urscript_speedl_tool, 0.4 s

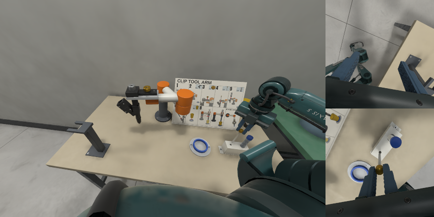R 349 383 301, -1 100 0, 67 1 -75, 14. L -473 271 70, 0 100 1, -5 0 100, 78. Base. Head -22 41. Camera 566, 0 65 76, 100 0 0

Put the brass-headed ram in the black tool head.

speedl(in_tool([-0.010, -0.009, -0.017, -0.02, -0.01, -0.01]), a=5) # right
rq_move(255) # right
speedl(in_tool([0.000, 0.000, 0.000, 0.00, 0.00, 0.00]), a=5) # left
rq_move(75) # left
set_base([0.000, 0.000, 0.000])
set_head([0.00, 0.00])
